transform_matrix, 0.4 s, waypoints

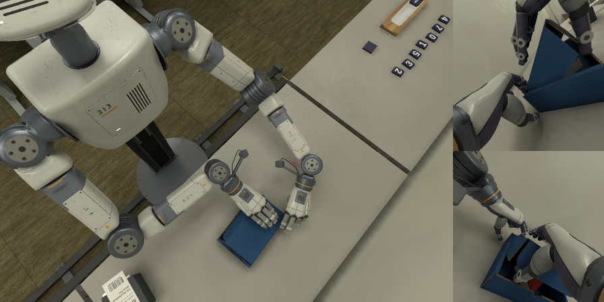R 546 99 103, 40 4 -91, 91 9 40, 96, tips 15 -8 124, 21 106 124, 4 107 125, -13 107 122, -28 104 102. L 635 144 41, 20 -43 -88, -37 80 -48, 55, tips 15 -12 124, 24 -82 126, 6 -82 125, -10 -40 66, -22 -39 60. Base. Camera 550 -53 1013, -24 23 -94, 72 70 -2
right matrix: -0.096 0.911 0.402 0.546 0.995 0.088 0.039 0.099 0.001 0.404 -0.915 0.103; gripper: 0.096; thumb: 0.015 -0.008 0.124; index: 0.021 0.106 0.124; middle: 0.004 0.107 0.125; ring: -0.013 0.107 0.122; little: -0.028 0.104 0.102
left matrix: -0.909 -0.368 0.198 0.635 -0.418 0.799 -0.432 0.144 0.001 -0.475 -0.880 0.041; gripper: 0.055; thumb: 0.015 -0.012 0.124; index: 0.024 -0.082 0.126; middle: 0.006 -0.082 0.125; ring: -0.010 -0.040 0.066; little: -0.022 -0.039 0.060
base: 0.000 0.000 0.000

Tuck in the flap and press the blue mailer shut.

right matrix: -0.096 0.907 0.409 0.539 0.995 0.088 0.039 0.096 -0.001 0.411 -0.912 0.114; gripper: 0.084; thumb: 0.015 -0.007 0.124; index: 0.021 0.091 0.125; middle: 0.004 0.091 0.125; ring: -0.012 0.092 0.122; little: -0.027 0.095 0.107
left matrix: -0.911 -0.362 0.196 0.633 -0.412 0.802 -0.432 0.144 -0.001 -0.474 -0.880 0.040; thumb: 0.015 -0.012 0.125; index: 0.025 -0.080 0.125; middle: 0.006 -0.081 0.125; little: -0.021 -0.039 0.060
